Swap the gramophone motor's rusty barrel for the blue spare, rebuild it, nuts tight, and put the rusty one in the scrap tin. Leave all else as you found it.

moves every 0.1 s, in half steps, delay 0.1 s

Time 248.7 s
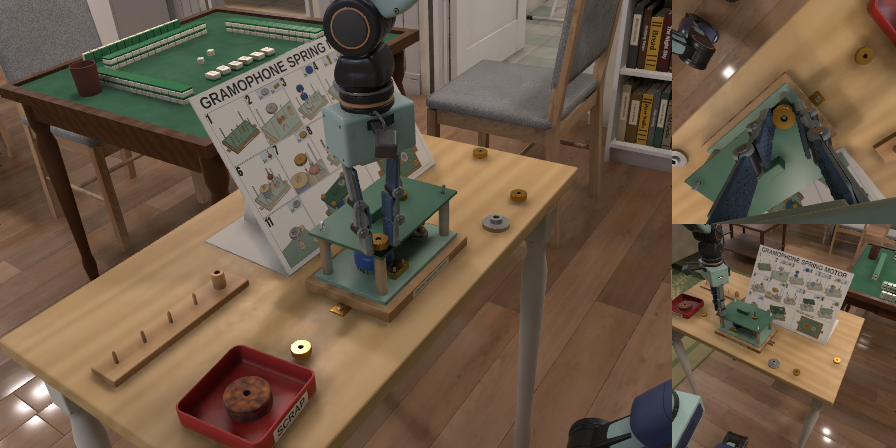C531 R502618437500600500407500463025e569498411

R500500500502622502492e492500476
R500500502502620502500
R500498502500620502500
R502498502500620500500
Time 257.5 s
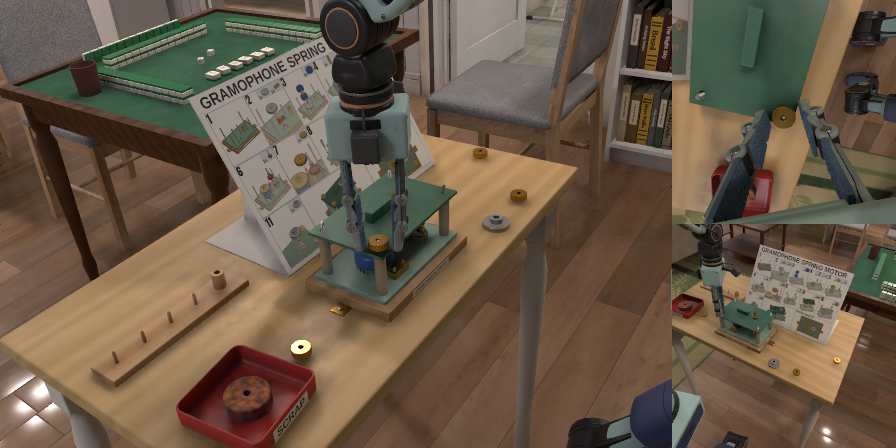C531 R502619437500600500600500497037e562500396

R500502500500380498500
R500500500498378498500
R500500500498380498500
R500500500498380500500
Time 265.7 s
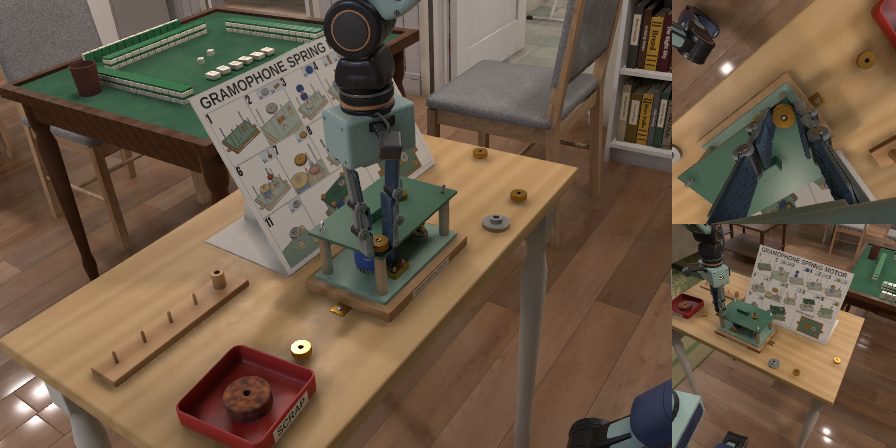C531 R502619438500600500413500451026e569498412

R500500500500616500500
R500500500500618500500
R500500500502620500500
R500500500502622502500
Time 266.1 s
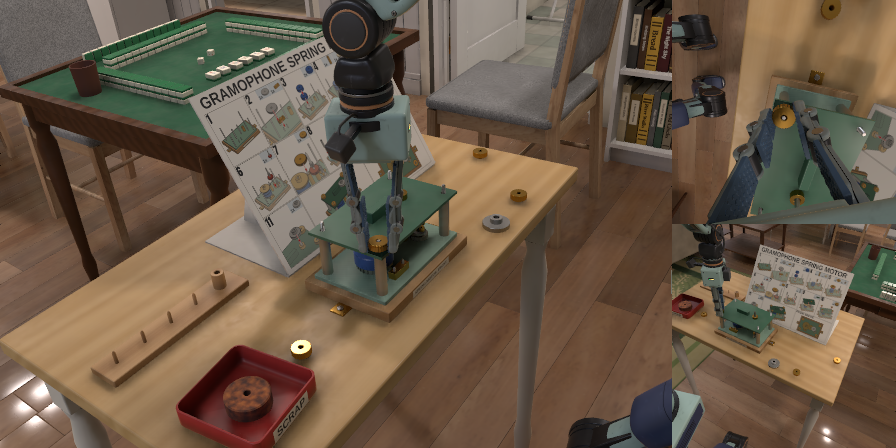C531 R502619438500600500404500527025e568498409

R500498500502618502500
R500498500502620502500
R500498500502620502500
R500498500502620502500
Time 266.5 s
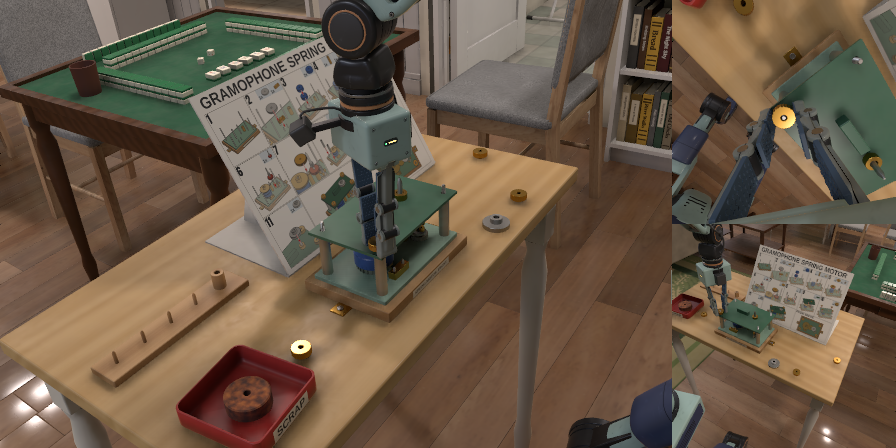C531 R502619437500600500462500593025e566499406

R500498500502620502500e492502474
R500498500502620500500
R500498502502620500500
R500498502502618500500
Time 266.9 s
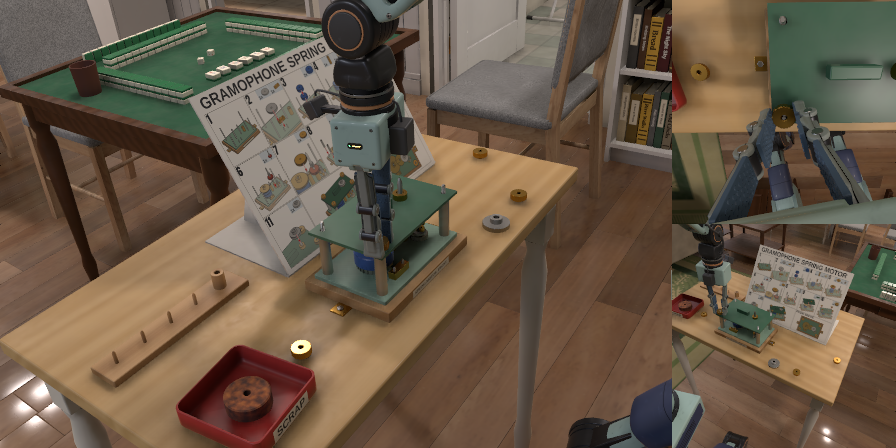C531 R502619437500600499549500587025e564499402

R500496502502608500500
R500496502502594500500
R500496502504578500500
R500496502504558500500
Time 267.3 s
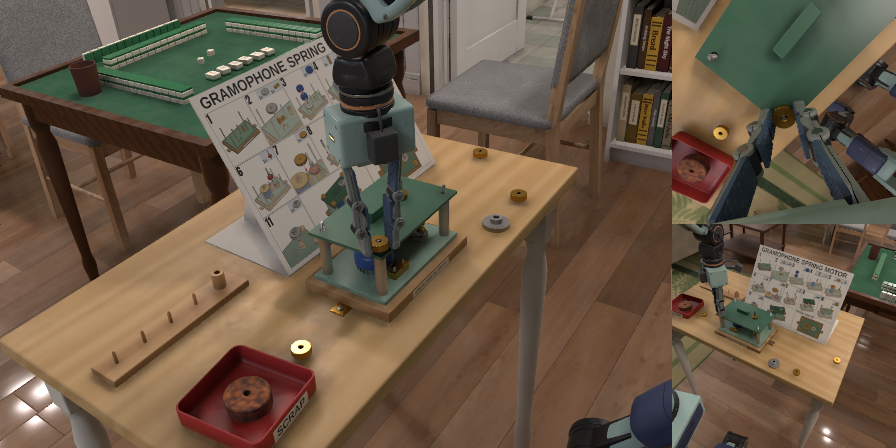C531 R502619437500600499597500526025e563500398

R500496502502532500500
hold
hold
R500496502500502500517
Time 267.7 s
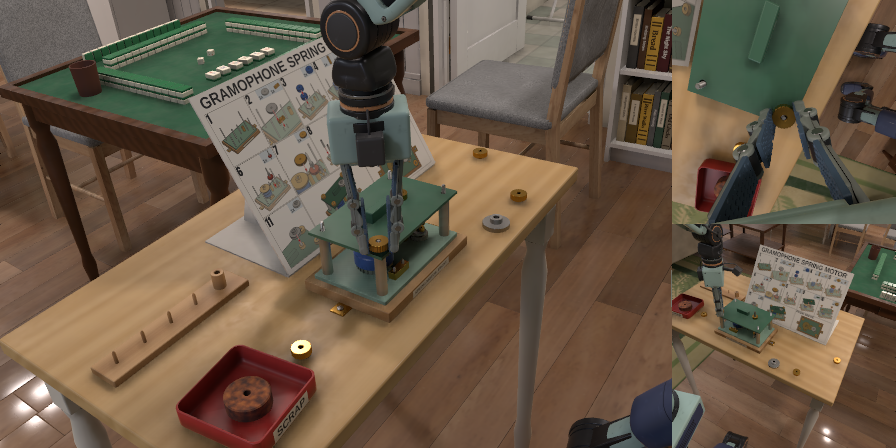C531 R502619437500600500600500499025e562500396

hold
hold
hold
hold
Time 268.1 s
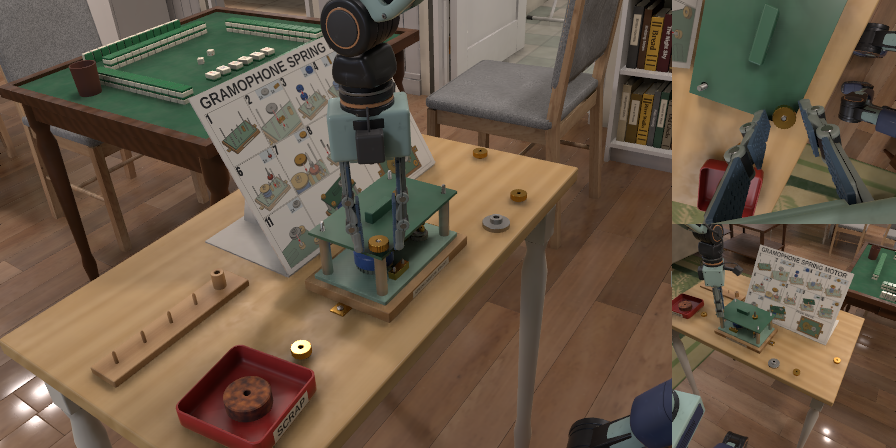C531 R502619438500600500600500498042e562500396

hold
R502482500500506500500
R502462504500510500500
R509452519500512500500
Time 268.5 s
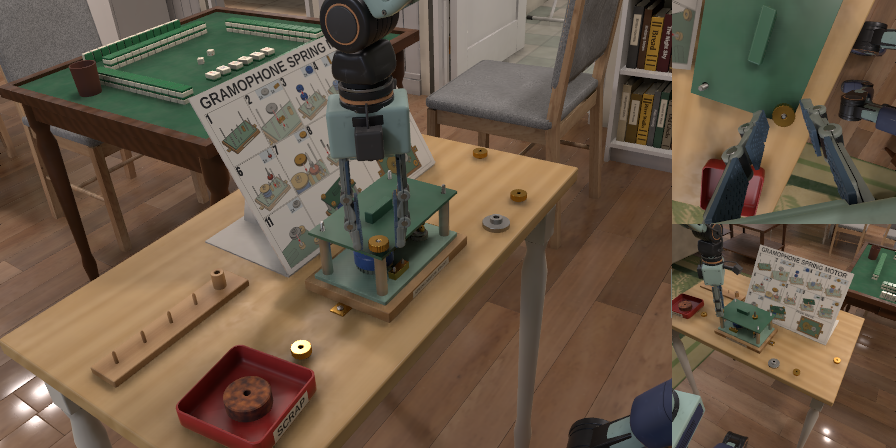C531 R502616438500600500600500495042e563500396

R521456541500512500500
R532468566500514500500
R542482583500514500500
R546494593500514500500
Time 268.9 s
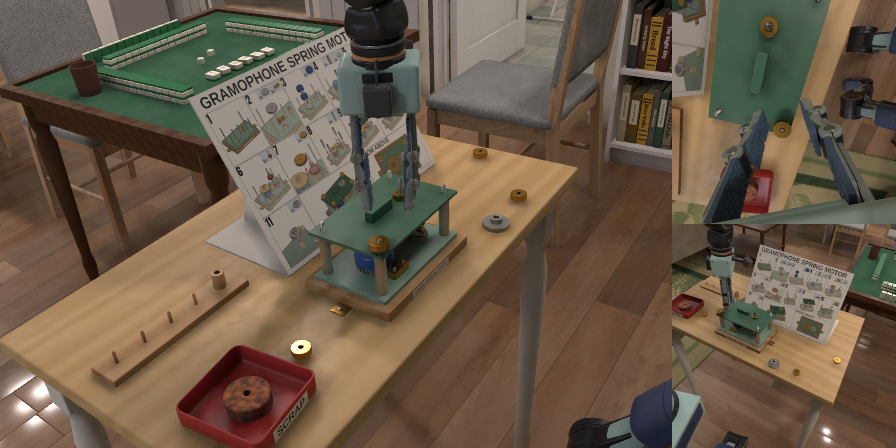C531 R507608448500600500599500486042e568498399

R548502595500512498500
R549510597500512498500e472514530
R547514597502514500500e470518532
R546516595502514500500
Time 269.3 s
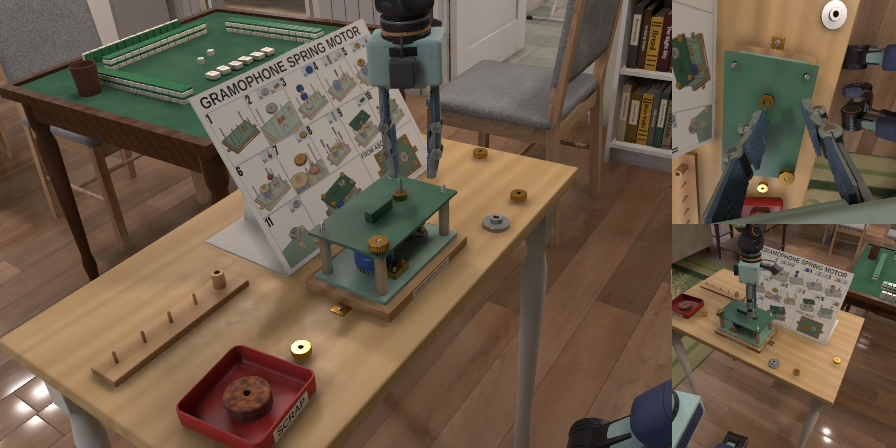C531 R517609469500600499597500476042e565499405

R546516595502512500500
R546520593500512500500
R548522593502514500500
R546524591502514500500
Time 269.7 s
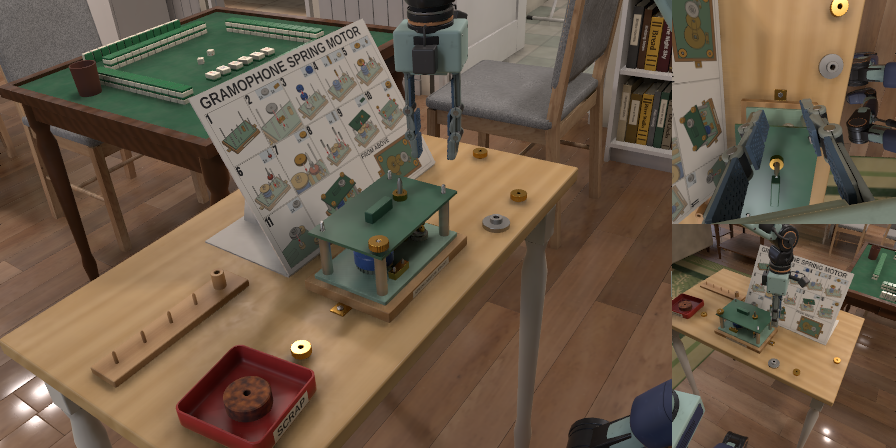C531 R527613490500600499594500467042e558504416

R546526593502512500500
R546530593502512500500
R544530591502514500500
R544532591502514500500
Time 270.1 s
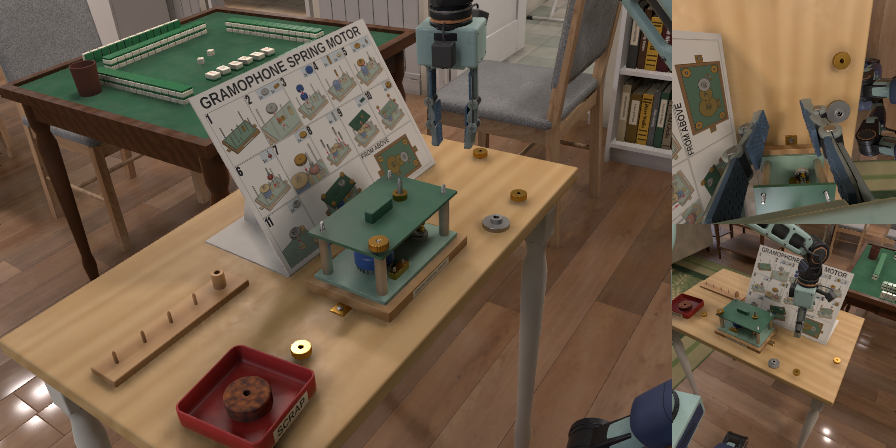C531 R537619510500600499591499458042e554512430

R544536591502512500500
R544538589502512502500
R544540587502514500500e503558572
R540546584502514500500e505564570
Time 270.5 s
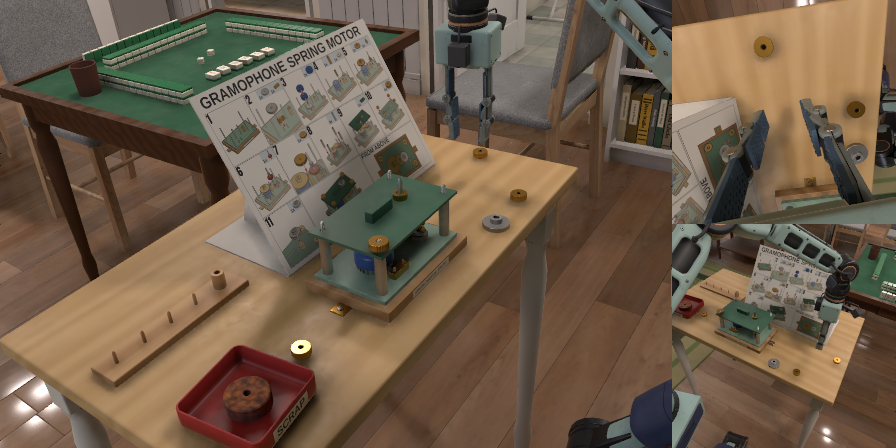C531 R547627530500600499586499449042e554523447

R535552576502512500500e510564565
R528550556502512502500
R516542531504512502500
R505524512
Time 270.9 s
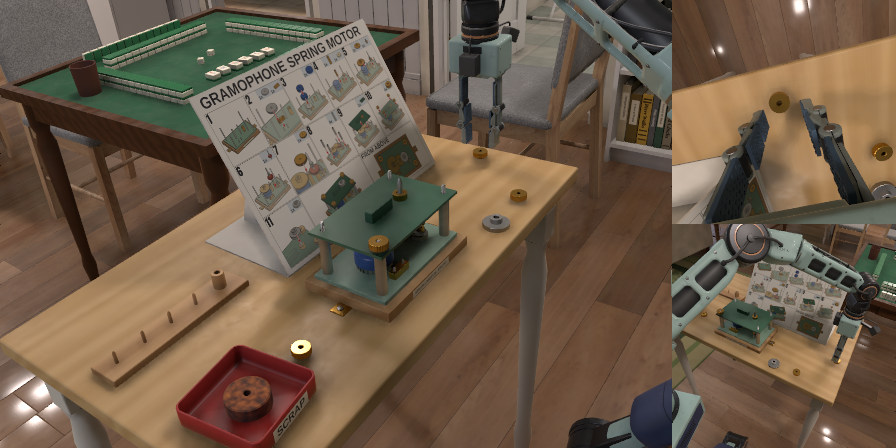C531 R554637544500600499580499441042e556537462

R500506504502502500500
hold
hold
R498500500
R498504500
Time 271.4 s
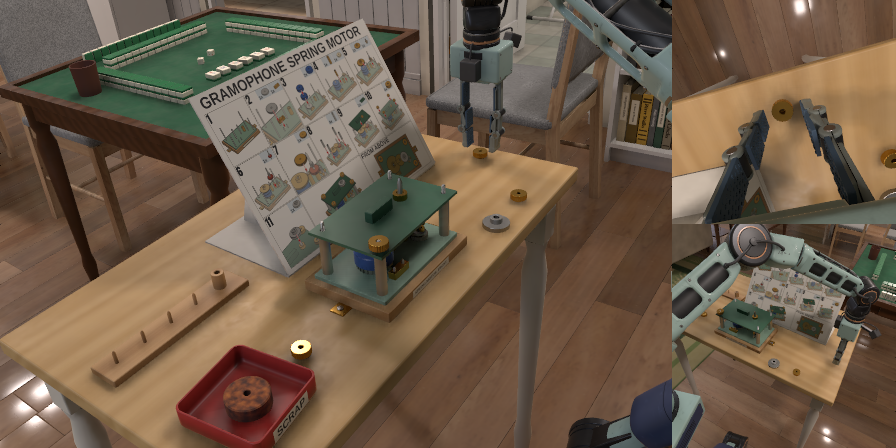C531 R554639545500600500579500439042e556539463

R496506502
R498508502
R500508500
R500510500
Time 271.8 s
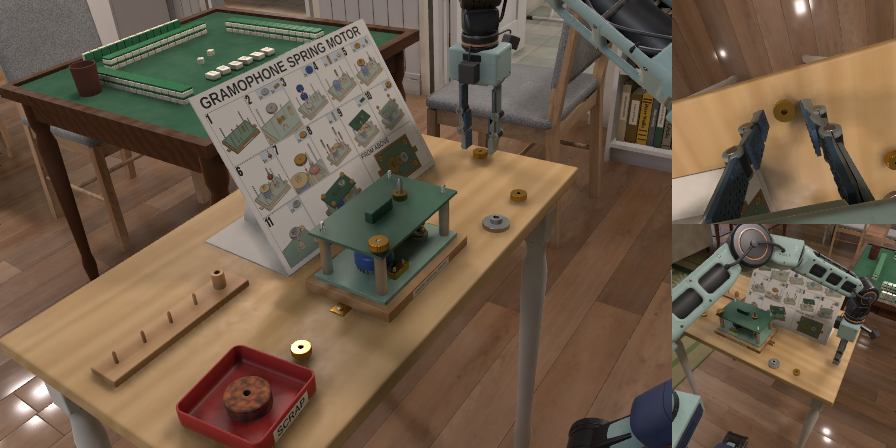C531 R554640546500600500579500439042e556540463

R500510500
R500510500
R500508500
R500508500
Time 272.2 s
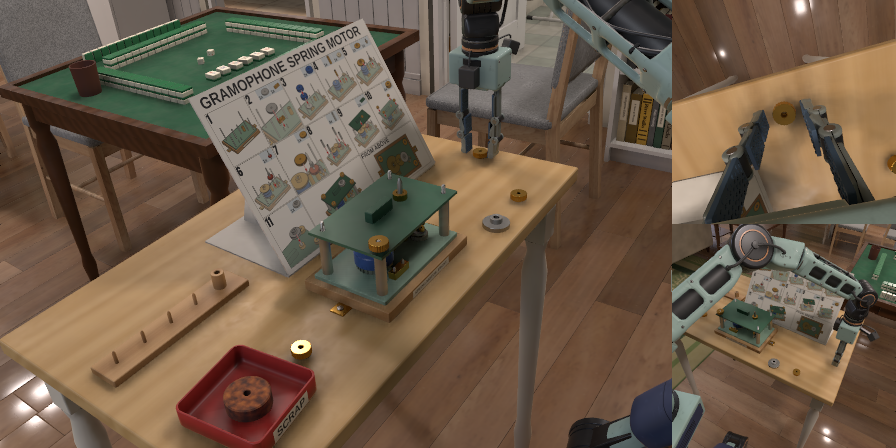C531 R554642546500600500579500439042e555540464

R500508500
R500506500
hold
hold
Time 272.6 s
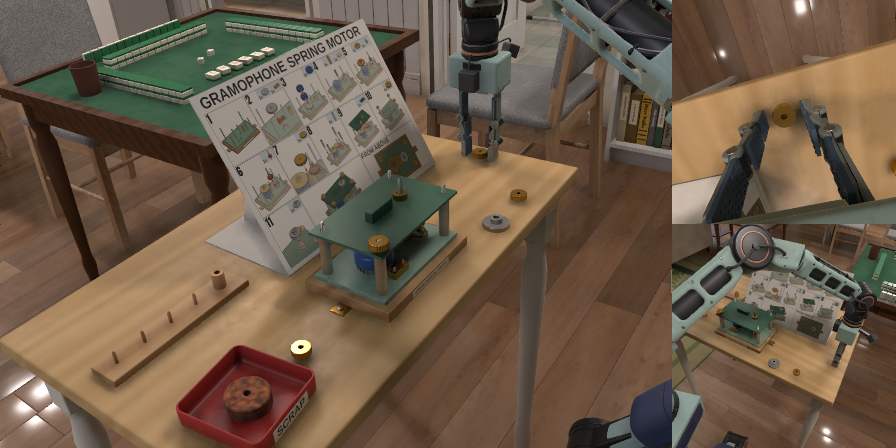C531 R554644546500600500579500439042e555541464

hold
R500500500500500500474
hold
hold
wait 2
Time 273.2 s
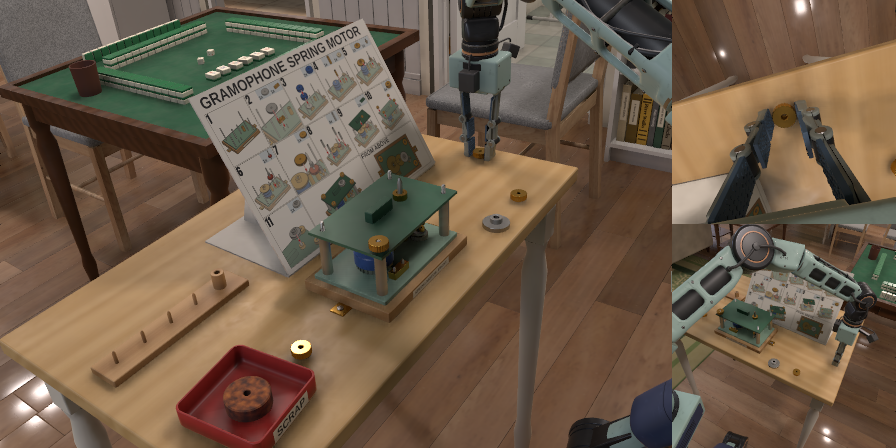C531 R554644546500600500579500439026e555541464

hold
hold
hold
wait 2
R498486498500474500500
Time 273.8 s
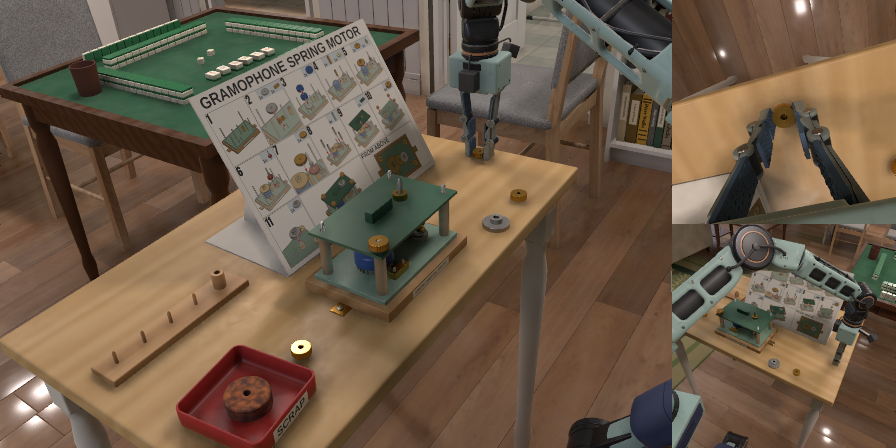C531 R554644546500600500579500439025e555541464

R493472492500444500500
R485462479498420500500
R474462464498402498500
R463460452498392498500
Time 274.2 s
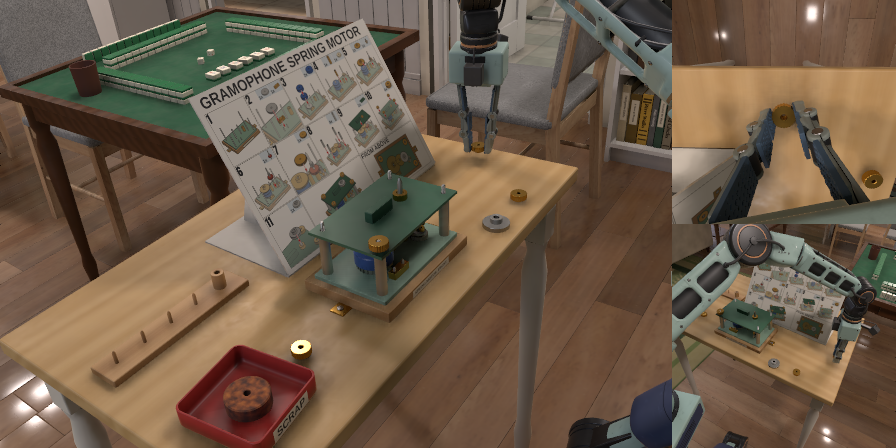C531 R552639544500600500596500471025e557536462

R458462447498392500500e505450460
R458466445496394500500
R456468443498392498500
R454468443498392498500
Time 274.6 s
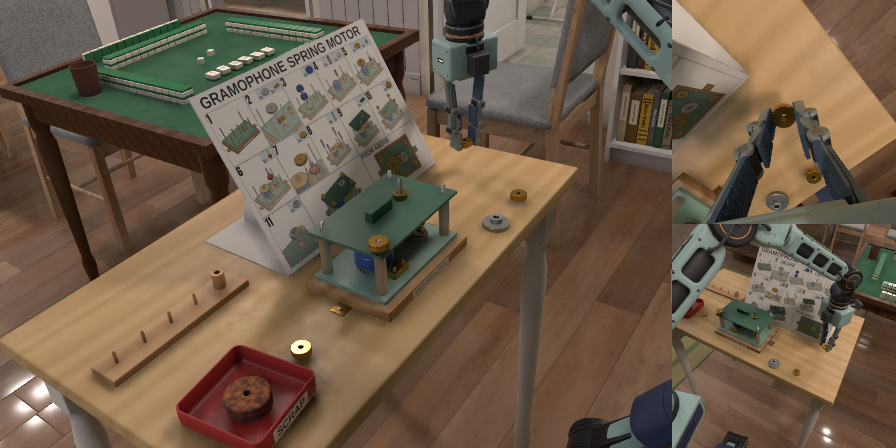C531 R544631532500600500587500550025e559524454

R454470443498392500500
R456474443496394500500
R456474441496392498500
R454474441498392498500
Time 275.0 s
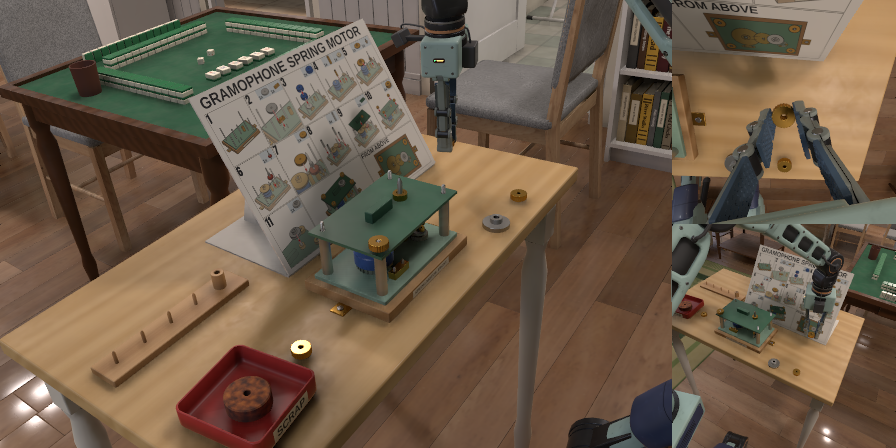C531 R534624520500600501523500597025e563516446

R454474441498394500500
R454476441498394500500
R454478443498394500500
R454478441498392500500
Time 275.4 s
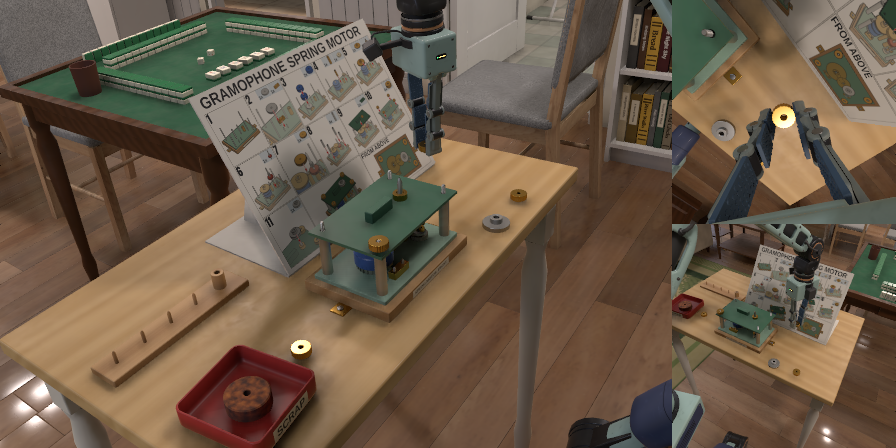C531 R524619507500600501445500584025e567510440

R454478439498392500500e507484480
R454480441498392500500
R454484443498390500500
R465490454498392500500
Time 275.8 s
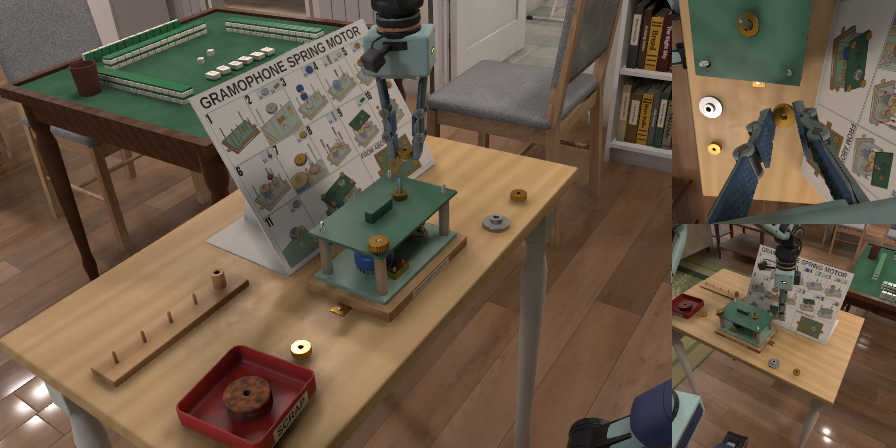C531 R514614494500600501402500517025e569506436

R476498468498400500500
R487506483498428500500
R494508494498462500500
R498506500500486500500
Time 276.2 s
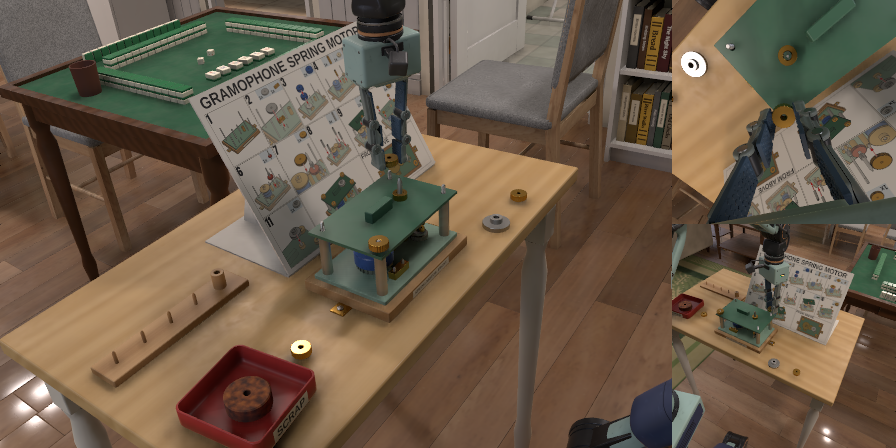C531 R509613486500600500414500449025e570506436

R500502500500496500500
hold
hold
hold
R500502502
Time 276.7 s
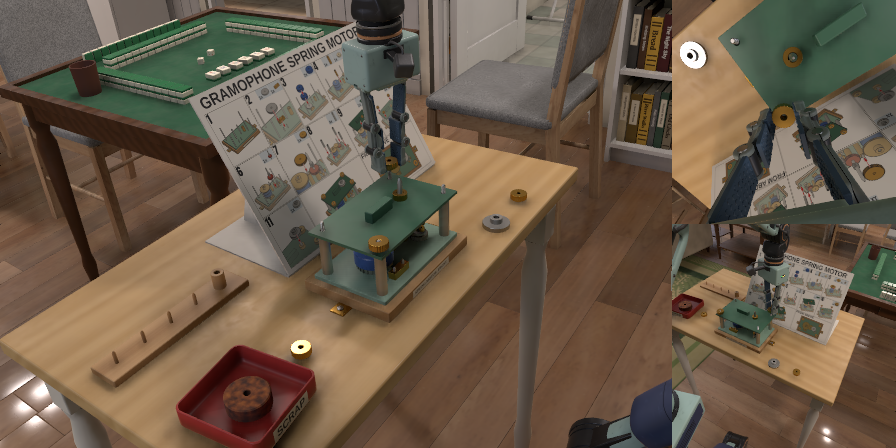C531 R509614486500600500417500444025e570506437

R500506502
R500508502
R500510502
R500510500
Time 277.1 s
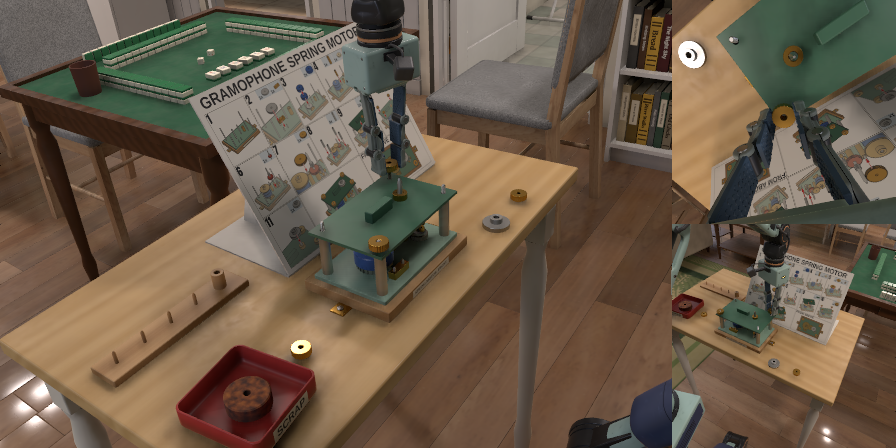C531 R509615486500600500417500444025e570506438

R500510500
R500510500
R500510500
R502510502
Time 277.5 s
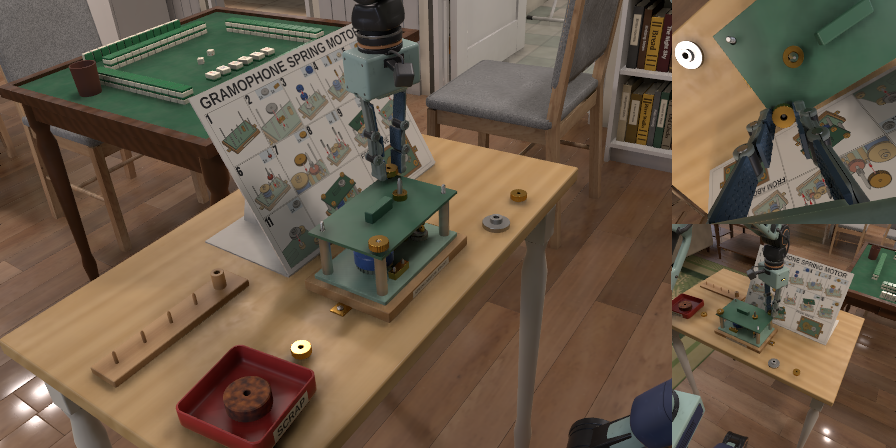C531 R508618486500600500417500444025e569507438

R500510500
R500500500
hold
hold
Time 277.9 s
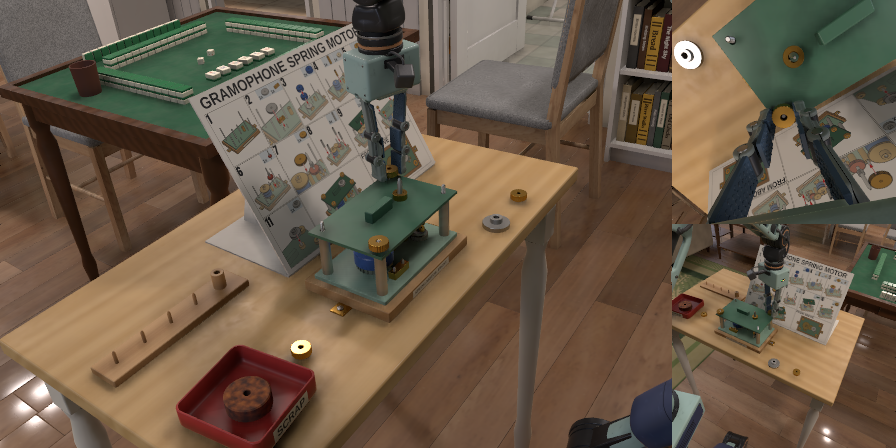C531 R509618486500600500417500444025e569507438

hold
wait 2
R500500502500508500500
R500500502502550500500
R500500502502594500500
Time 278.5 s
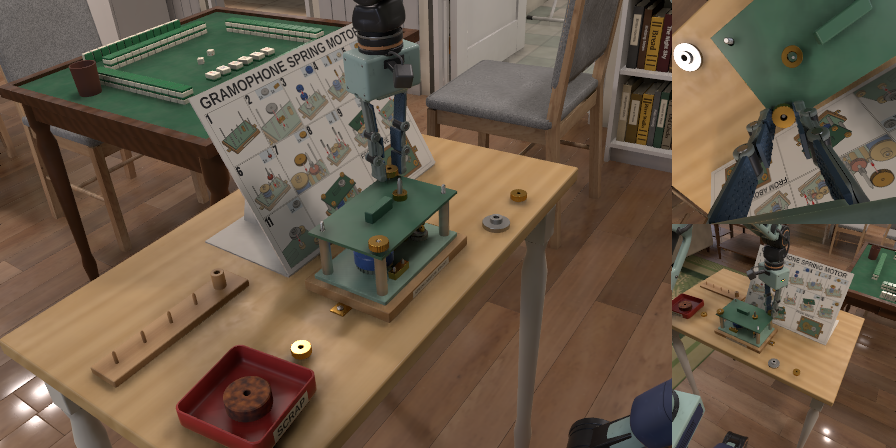C531 R509618486500600500414500449025e569507438

R500500502502616500500
R500500502502620500500
R500500502502620500500
R500500502502618500500
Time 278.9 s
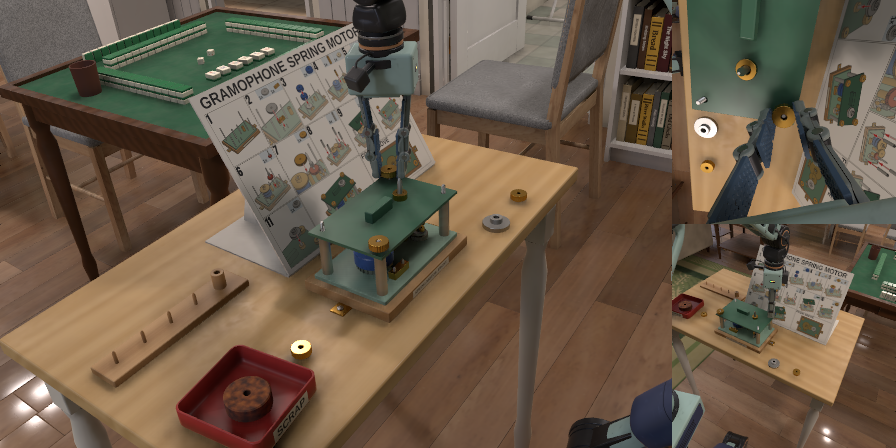C531 R509618486500600500405500532025e566507435

R500500502502620500500
R500500502502620500500
R500500502502620500500
R500500502502618500500
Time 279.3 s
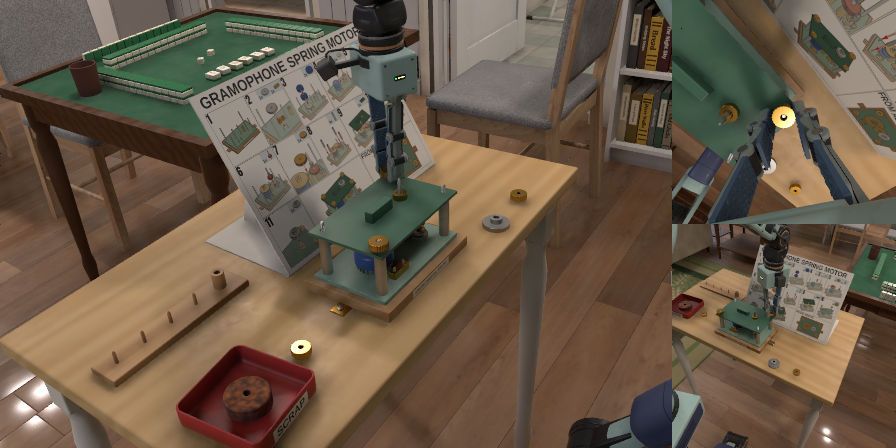C531 R509618486500600499466500594025e562507431

R500498504502620500500
R500498504504620500500
R500498504504622500500
R500498504504620500500e472508474
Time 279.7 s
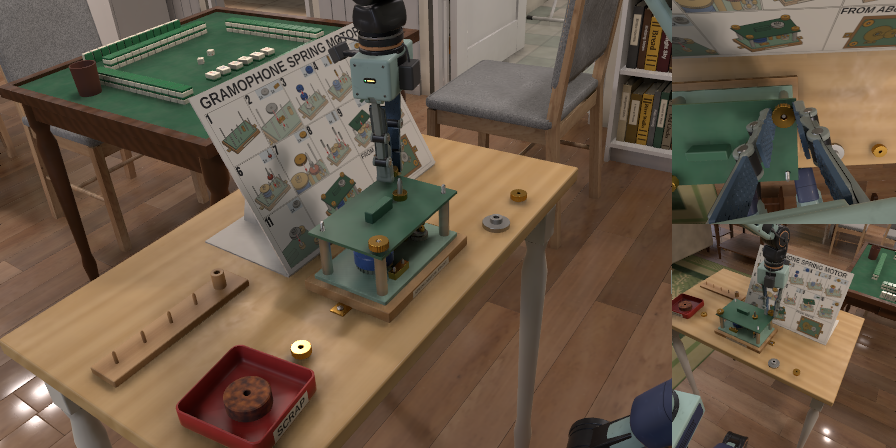C531 R509618486500600500552500585025e558507427

R500498504502620500500
R500498506504620500500
R500498506504622500500
R500496506504622500500
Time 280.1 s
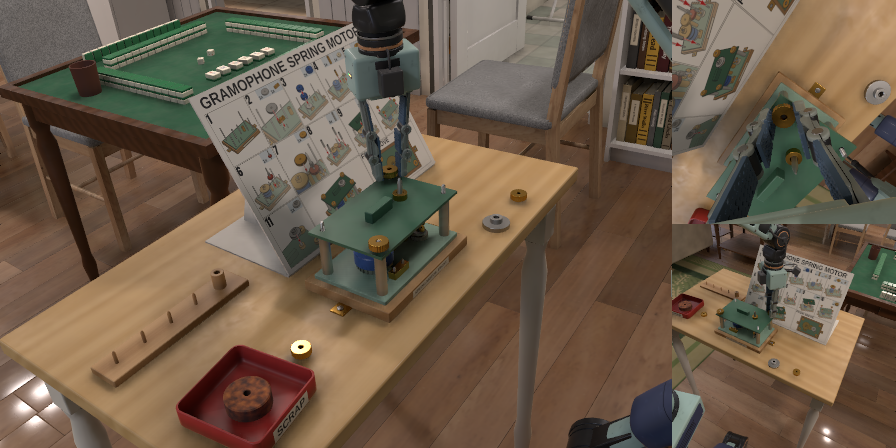C531 R508618486500600499599500512025e553509422

R502496506504620500500
R502496506504620500500
R502496506504622500500
R502496506504622500500
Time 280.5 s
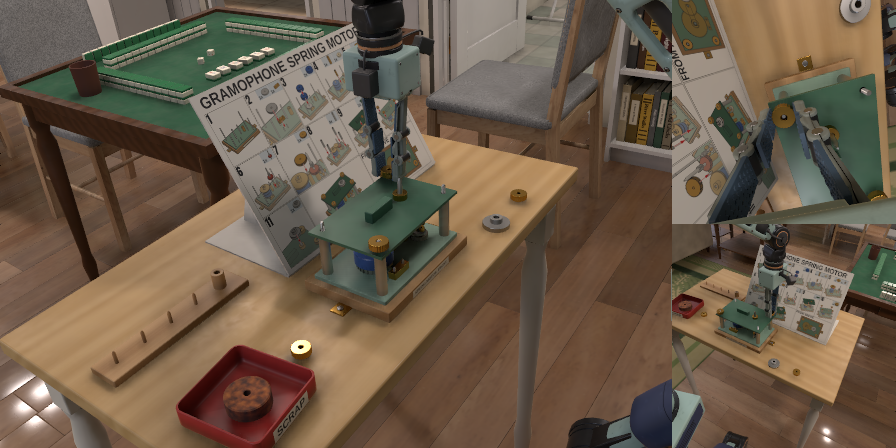C531 R508618486500600499571499430025e548512417

R502496506504620500500e468520470
R504494506504620500500
R504494506506620500500
R504494504504612500512
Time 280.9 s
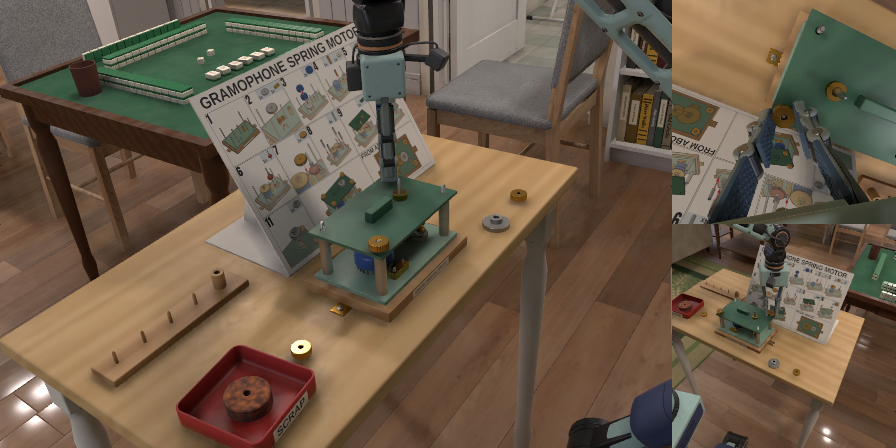C531 R508619486500600498489498401025e541516412

R504494504504570500500
R502496502504520498500
R498502500502456498500
R500502500500406498500
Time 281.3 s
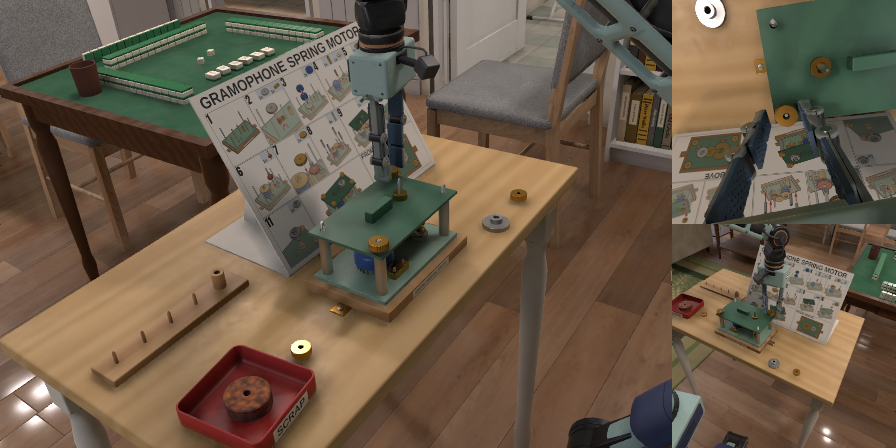C531 R509618486500600500454500411037e538518409

R502502500498384498500
R500500500498378498500
R498500500498378498500
R500500500498380500500e525484518
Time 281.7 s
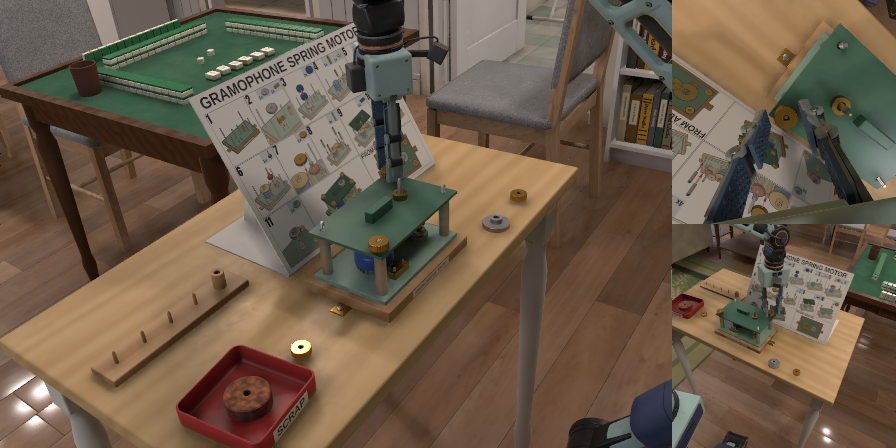C531 R509618486500600500537500407037e544514414

R500500500498382500500
R500502498498380500500
R500500500500382500500
R502500500500382498500
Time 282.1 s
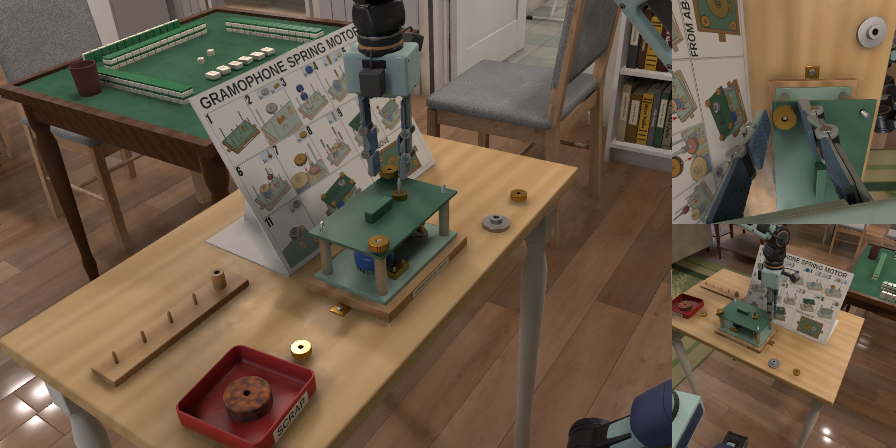C531 R509618486500600500596500471037e549511418

R500500500498380498500
R498500500498380498500
R500500500498380500500
R500500498498382500500
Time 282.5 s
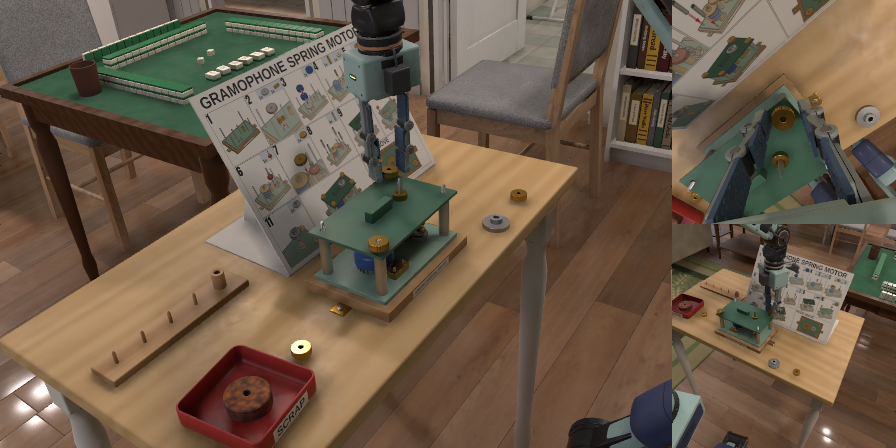C531 R508618486500600500582499557037e555509423

R500502500498380500500
R500500500498380498500
R500500500500382498500e513496515
R500500500500380500500
